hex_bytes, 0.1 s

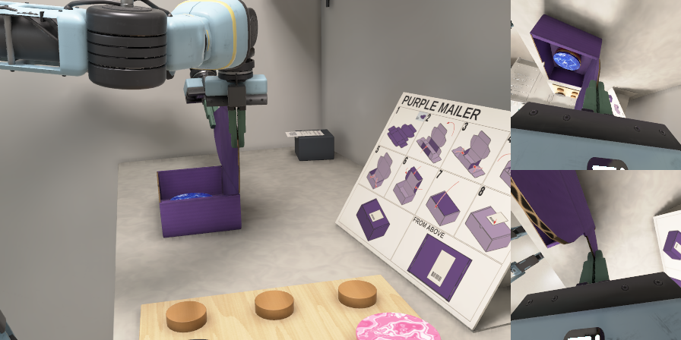R -42 201 960, -2 99 10, 100 1 8, 2. L -110 219 1275, 21 79 -58, 94 1 35, 2. Base. Camera 397, -1 26 96, 100 4 0

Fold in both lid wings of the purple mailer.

7FD7F97FF7DF7FB8E5FFF7EF7E980D76D7FC757FFF800800800
